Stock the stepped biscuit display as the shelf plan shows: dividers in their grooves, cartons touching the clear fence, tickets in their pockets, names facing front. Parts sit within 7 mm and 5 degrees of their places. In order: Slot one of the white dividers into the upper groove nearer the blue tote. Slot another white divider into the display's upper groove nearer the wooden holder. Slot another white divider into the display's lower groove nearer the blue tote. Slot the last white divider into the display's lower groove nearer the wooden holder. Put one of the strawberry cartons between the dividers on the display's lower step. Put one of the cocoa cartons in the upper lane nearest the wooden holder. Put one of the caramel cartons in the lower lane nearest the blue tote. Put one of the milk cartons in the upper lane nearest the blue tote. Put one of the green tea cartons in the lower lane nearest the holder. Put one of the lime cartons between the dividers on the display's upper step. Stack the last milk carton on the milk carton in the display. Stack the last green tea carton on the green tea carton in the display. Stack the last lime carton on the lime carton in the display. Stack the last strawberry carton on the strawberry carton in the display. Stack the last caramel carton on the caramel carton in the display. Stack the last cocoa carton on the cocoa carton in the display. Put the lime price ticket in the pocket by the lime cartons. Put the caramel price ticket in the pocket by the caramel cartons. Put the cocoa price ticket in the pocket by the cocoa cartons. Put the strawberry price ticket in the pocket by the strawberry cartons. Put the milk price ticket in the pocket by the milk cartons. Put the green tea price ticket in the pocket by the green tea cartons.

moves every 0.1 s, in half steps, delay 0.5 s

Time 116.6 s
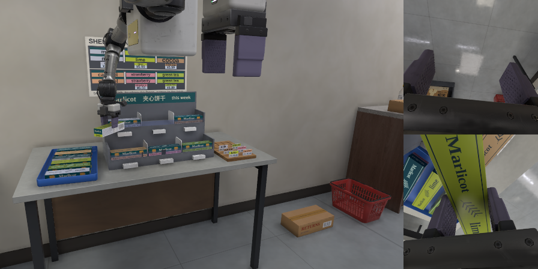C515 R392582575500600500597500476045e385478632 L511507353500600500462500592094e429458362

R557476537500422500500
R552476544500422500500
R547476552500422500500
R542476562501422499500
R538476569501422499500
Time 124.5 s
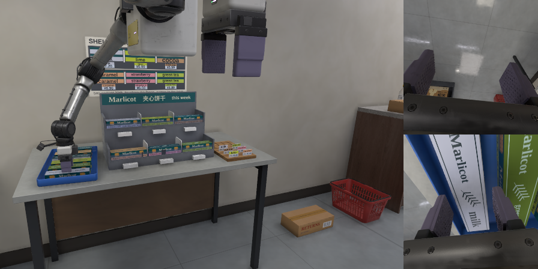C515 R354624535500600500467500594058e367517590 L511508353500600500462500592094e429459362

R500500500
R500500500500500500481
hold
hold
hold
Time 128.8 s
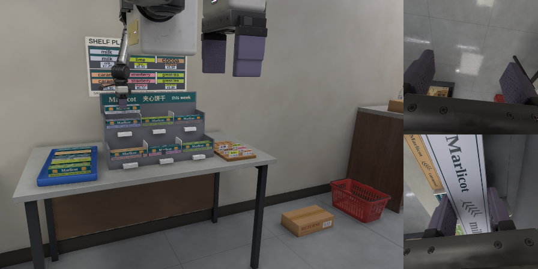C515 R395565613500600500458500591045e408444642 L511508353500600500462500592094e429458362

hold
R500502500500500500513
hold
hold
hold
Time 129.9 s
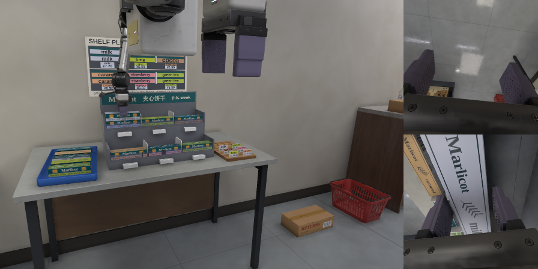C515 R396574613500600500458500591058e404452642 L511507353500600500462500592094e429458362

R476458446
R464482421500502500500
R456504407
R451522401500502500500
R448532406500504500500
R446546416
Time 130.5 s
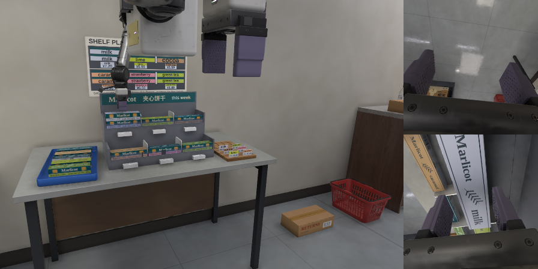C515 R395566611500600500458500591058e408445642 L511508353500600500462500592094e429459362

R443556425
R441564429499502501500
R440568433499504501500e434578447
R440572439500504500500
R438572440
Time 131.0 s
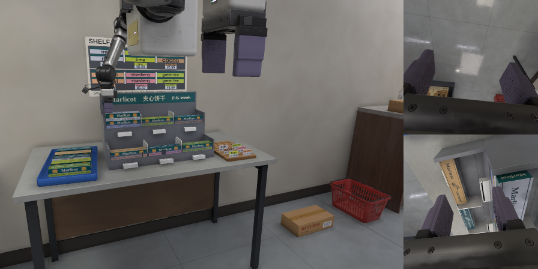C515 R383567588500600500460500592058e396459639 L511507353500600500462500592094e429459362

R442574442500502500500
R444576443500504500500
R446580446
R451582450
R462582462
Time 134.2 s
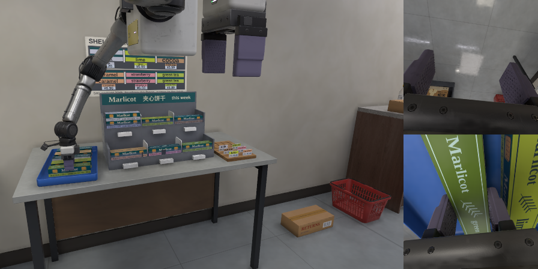C515 R349628552500600500465500594045e368515595 L511507353500600500462500592094e429458362

R550408524
R567420533
R578434539500498500500
R591460547
R598484548501498499500
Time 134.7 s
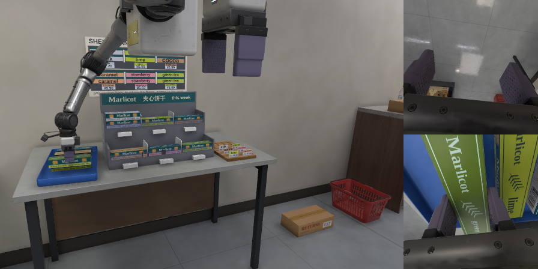C515 R350615552500600500465500594045e367506603 L511507353500600500462500592094e429458362

R602496550500498497500
R600498548
R600498551500498500500
R602498550
R600498551500498500500
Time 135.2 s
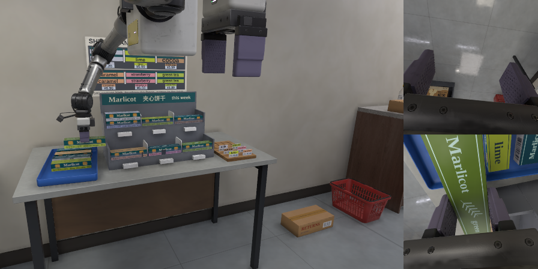C515 R368596561499600500464500593045e375493620 L511508353500600500462500592094e429458362

R600500551
R602500550501498499500
R600500548
R599498550500498500500e520502509
R600498551499498499500e521506508
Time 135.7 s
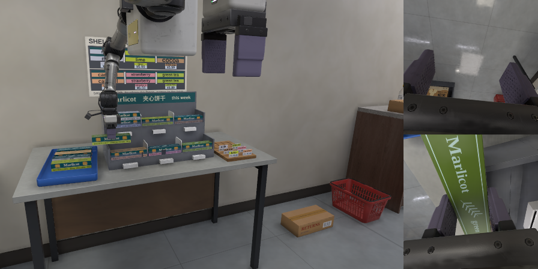C515 R395595574500600500463500593045e385489629 L511507353500600500462500592094e429458362

R599500550
R602500550501498499500
R599500550
R602500550500498500500
R602500550500498500500
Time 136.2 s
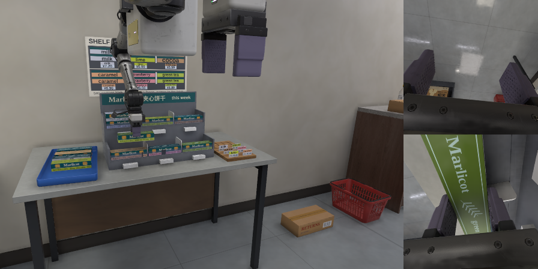C515 R421595587500600500461500592045e392488633 L511507353500600500462500592094e429458362

R602498550500498500500
R599498550500498500500
R599500550501498499500
R599500550501498499500
R598500548e551540490
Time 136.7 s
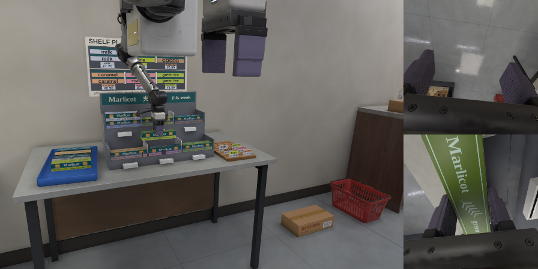C515 R448595600500600500460500592045e400492635 L511507353500600500462500592094e429459362

R593502547
R582504541
R563502532
R540502520
R520502509
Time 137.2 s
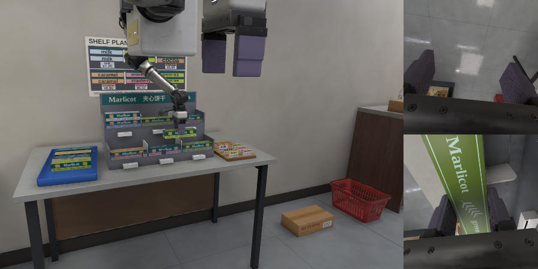C515 R475595613500600500458500591045e412501635 L511507353500600500462500592094e429459362

hold
hold
hold
R499510499
R499522499
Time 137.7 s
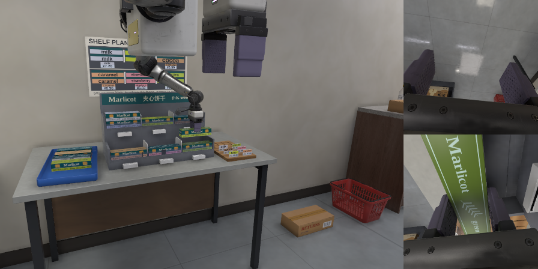C515 R494596622500600500458500591045e424508632 L511508353500600500462500592094e429458362

R500536497
R501544499
R500540500
R500526500
R499512501
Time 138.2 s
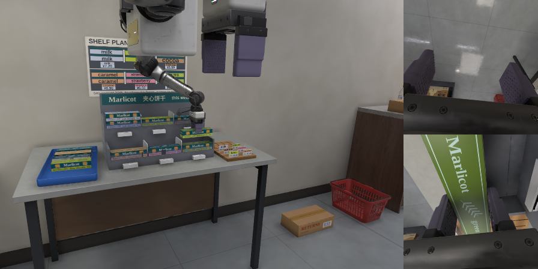C515 R495597622500600500458500591045e425508632 L511508353500600500462500592094e429458362

hold
R500500500500500500500
hold
R500500500500500500513
hold
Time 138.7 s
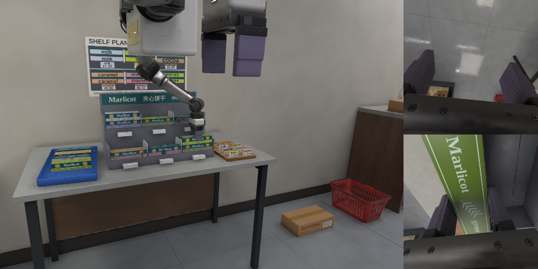C515 R495606622500600500458500591045e428513629 L511507353500600500462500592094e429458362

hold
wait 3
R500496500
R500474500
R494450497
R473442492
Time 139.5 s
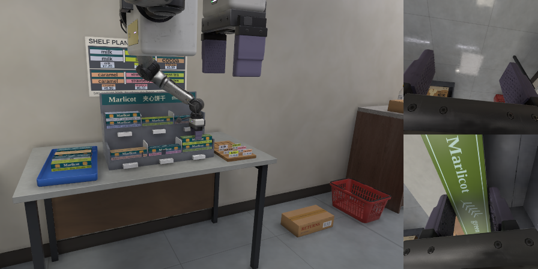C515 R495606622500600500458500591054e428514629 L511507353500600500462500592094e429458362

R447452479
R420470468e439460514
R406486462e435462509
R398498459500502500500
R399504457
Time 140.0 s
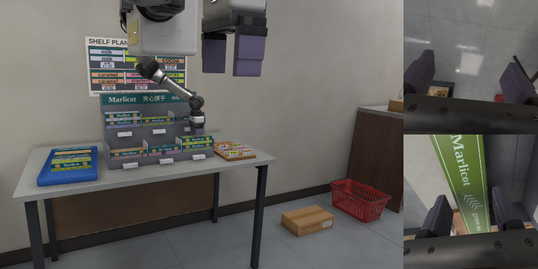C515 R494601622500600500458500591058e426510631 L511507353500600500462500592094e429458362

R399506457
R398508459499502501500
R398508459
R398508459
R399508457
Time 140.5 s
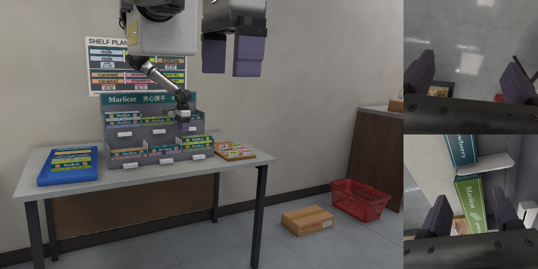C515 R474594614500600500458500591058e411500635 L511508353500600500462500592094e429459362

R399510457500502500500
R398510459
R398508459
R398508459500502500500
R399510457
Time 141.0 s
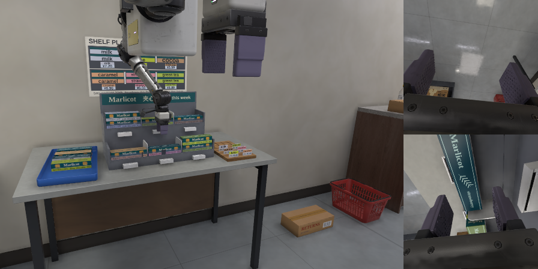C515 R447596603500600500460500591058e400491635 L511507353500600500462500592094e429458362

R398510459e467502482
R398510459499502501500
R397510460
R399510463
R396510466
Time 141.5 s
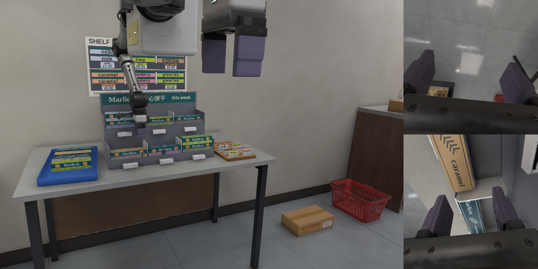C515 R420598592500600500461500592058e393487634 L511508353500600500462500592094e429458362

R395510467500502500500
R395510470
R396512469500502500500
R396514469
R396516469501502501500
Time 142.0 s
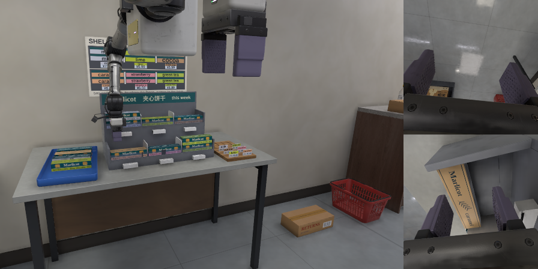C515 R393601582500600500462500593058e385488629 L511507353500600500462500592094e429458362

R399524471
R405534474
R428548479
R455558487
R482554495500500500500
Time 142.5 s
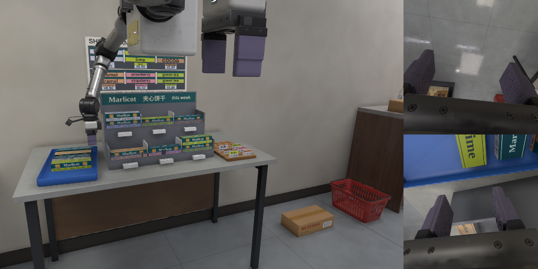C515 R365604574500600500463500593058e375492621 L511507353500600500462500592094e429458362

R496542498
R501522501
R501508501
hold
hold
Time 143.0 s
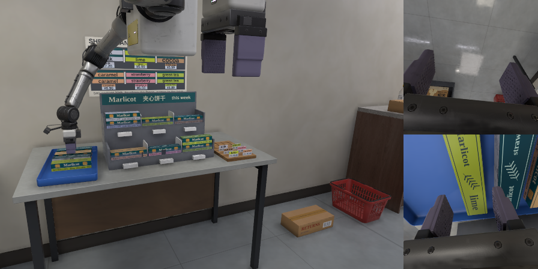C515 R344615568500600500464500593058e367501607 L511507353500600500462500592094e429458362

R501514501e495506489
R501530501
R500536500
R501532499
R500520500
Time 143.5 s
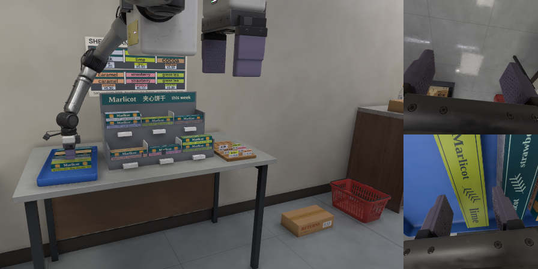C515 R343620568500600500464500593058e367505604 L511507353500600500462500592094e429458362

hold
hold
hold
R500500500500500500481
hold
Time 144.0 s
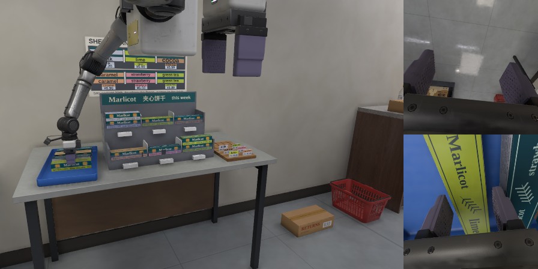C515 R343627568500600500464500593058e366509600 L511507353500600500462500592094e429458362

hold
hold
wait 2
R500490500
R500470500
R503444503
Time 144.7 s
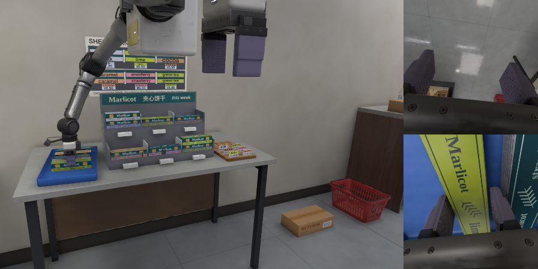C515 R343628568500600500464500593048e366510599 L511507353500600500462500592094e429458362

R513420507
R528408512
R546406517
R562412522
R573420525500498500500
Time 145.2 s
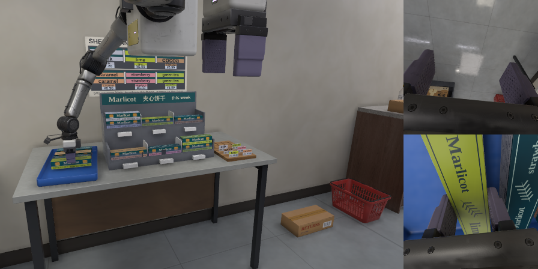C515 R343624568500600500464500593045e366508601 L511507353500600500462500592094e429458362

R580428529
R587436534499498499500
R591442538
R592446540500498500500
R592448542
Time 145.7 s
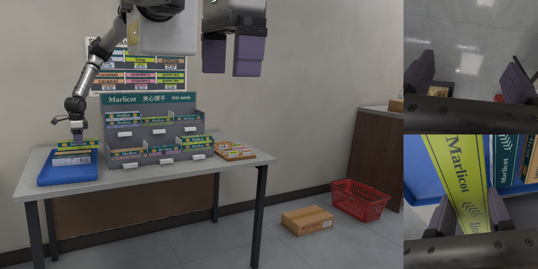C515 R354600572499600500464500593045e371491617 L511507353500600500462500592094e429458362

R592450545500498497500
R589452548500498497500
R588452549
R588452552500498500500
R588452552e555430520
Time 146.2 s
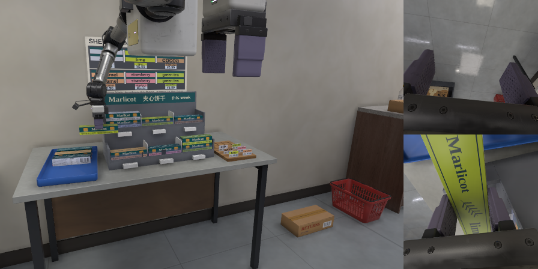C515 R377584581499600500462500593045e384476632 L511507353500600500462500592094e429458362

R588452552500498500500e558432514
R586454554500498500500e558428512
R587460561e558432506
R583468568500498497500e559440502
R577480579
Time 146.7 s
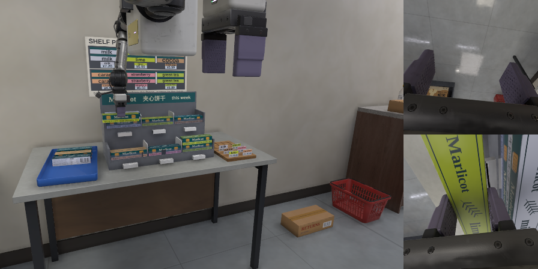C515 R401571594499600500460500592045e398459640 L511507353500600500462500592094e429458362

R567490588500498500500
R558502591
R550510585
R537514572
R524516552
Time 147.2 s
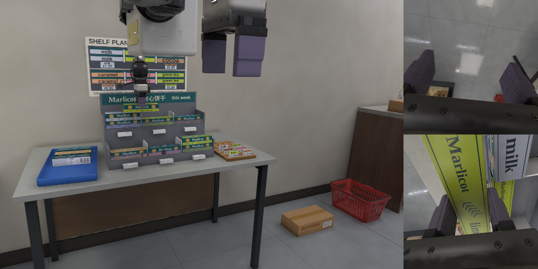C515 R424560610500600500459500591045e413441642 L511507353500600500462500592094e429459362

R512512530e497510503
Re484506501
hold
hold
R499500501
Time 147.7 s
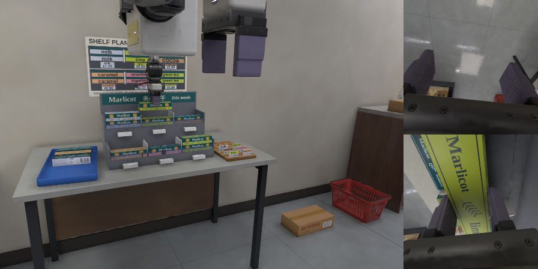C515 R437562631500600500458500591045e429435643 L511507353500600500462500592094e429458362

R498504507503498497500e467508500
R500514506504498499500e415528500
R500530494500500500500e394558498
R500546489496502501500e412574497
R502546496e438570495
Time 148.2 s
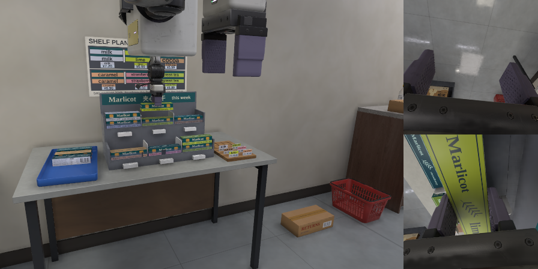C515 R438563633500600500458500591045e429436643 L511507353500600500462500592094e429459362

R501534501
R501518501
R500506500
hold
hold
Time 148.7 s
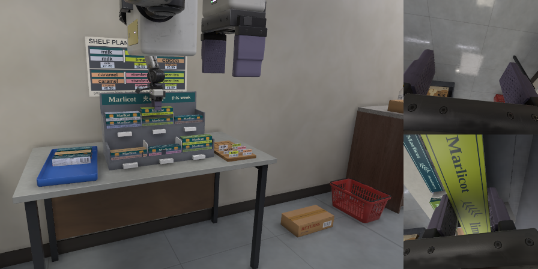C515 R438571633500600500458500591045e411446643 L511507353500600500462500592094e429458362

R500502500500500500513
hold
hold
hold
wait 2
R500486500
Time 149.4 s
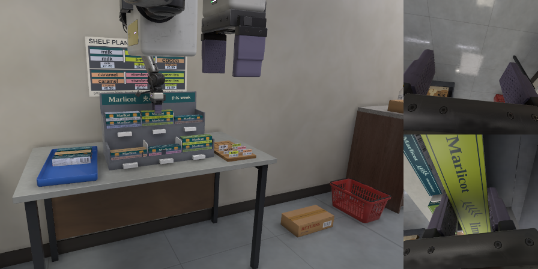C515 R438574633500600500458500591045e406453642 L511508353500600500462500592094e429459362

R500460497e510454499
R491446484e499444493
R473452460e481452488
R454474434e472476488
R443494416500502500500
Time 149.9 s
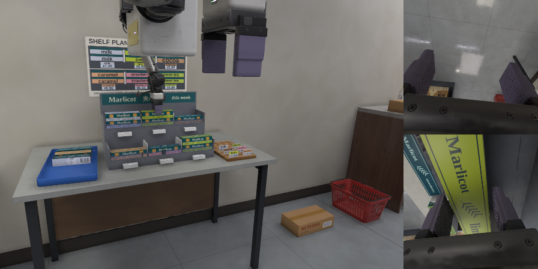C515 R438574633500600500458500591058e406453642 L511507353500600500462500592094e429459362

R438508408
R434512406500502500500
R431516409500502500500
R426520416500504500500
R420528424
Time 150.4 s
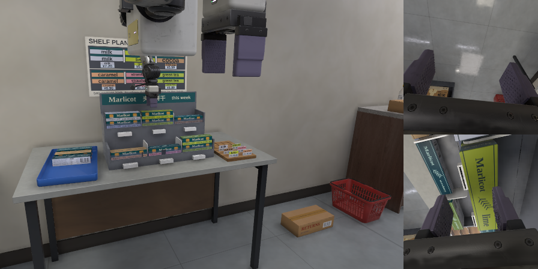C515 R431564623500600500458500591058e404443641 L511507353500600500462500592094e429458362

R416536431
R414542438500502500500
R413544442499504501500
R411548449
R408550452500502500500
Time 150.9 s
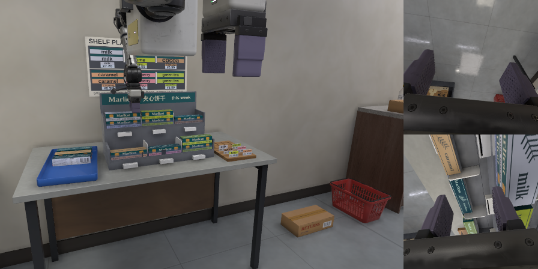C515 R413568600500600500460500592058e397451639 L511507353500600500462500592094e429458362

R406550459500504500500
R403550470
R401550483501502501500
R400550496501502501500e470550468
R398550505500504500500e470542468
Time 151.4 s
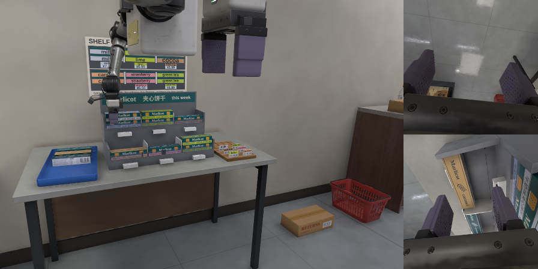C515 R389580585500600500462500593058e392469637 L511507353500600500462500592094e429458362

R398552511e471542467
R403556514e471546461
R408560516501502501500e467548454
R419566516
R440576512
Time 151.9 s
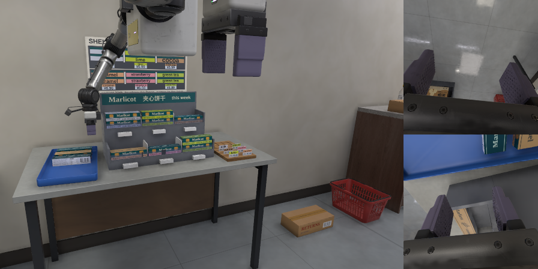C515 R363594579500600500465500594058e385485630 L511507353500600500462500592094e429459362

R467572506
R489558502
R499534501
R501514501
hold
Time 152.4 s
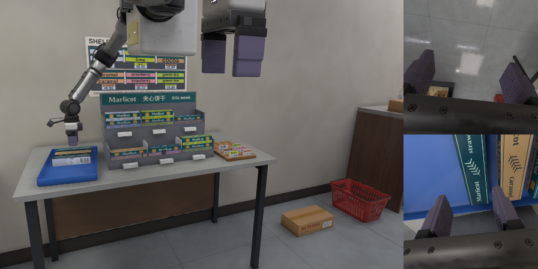C515 R339610583501600500467500594058e377498619 L511508353500600500462500592094e429458362

hold
R501500501
hold
R501500501
R501500501
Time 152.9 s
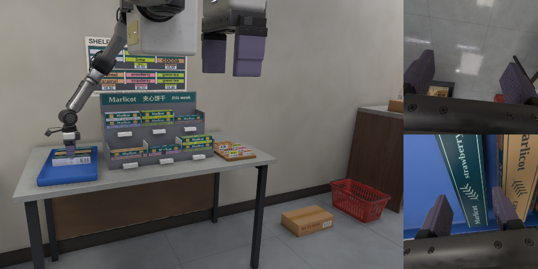C515 R336620584500600500466500594058e375508611 L511507353500600500462500592094e429458362

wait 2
R500516500499502501500
R500532500
R501538499
R499532499
R497518500
R500506500
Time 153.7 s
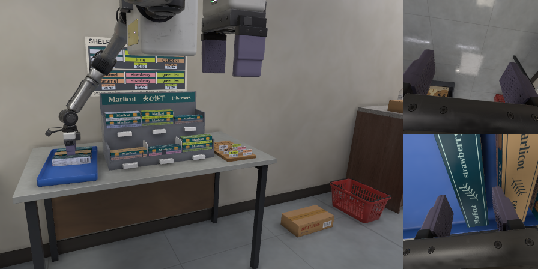C515 R336620584500600500467500594058e375508611 L511507353500600500462500592094e429458362

hold
hold
hold
hold
R499500499
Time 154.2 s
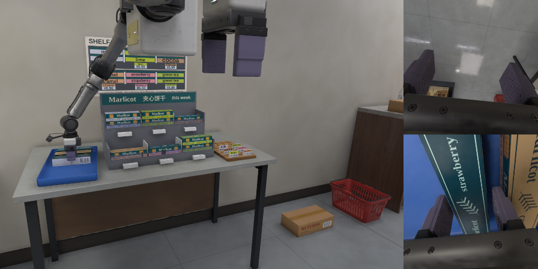C515 R336628584500600500467500595058e376513606 L511507353500600500462500592094e429458362

hold
hold
hold
R500500500500500500481
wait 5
R500496500
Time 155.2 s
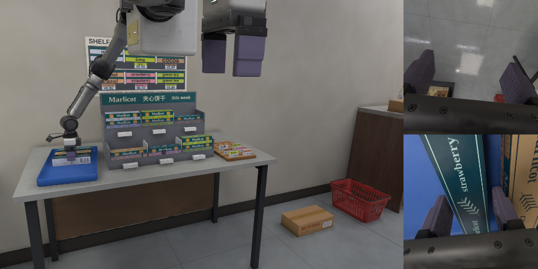C515 R336628584500600500467500594058e376514606 L511507353500600500462500592094e429458362

R500480500
R501460499
R510434496500502500500
R526416489500508500500
R547416480500526500500
R566426471499548499500
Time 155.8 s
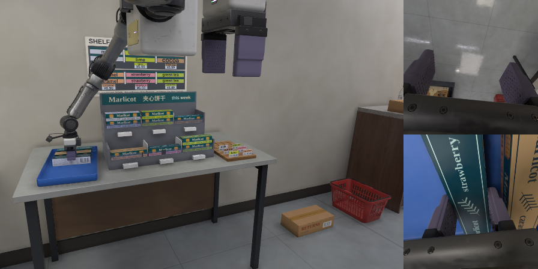C515 R336628584500600500467500594045e376513606 L511507353500600500462500592094e429458362

R576438467499566499500
R576446467499576499500
R575452468499580499500
R575456468499580499500
R577458471500580497500
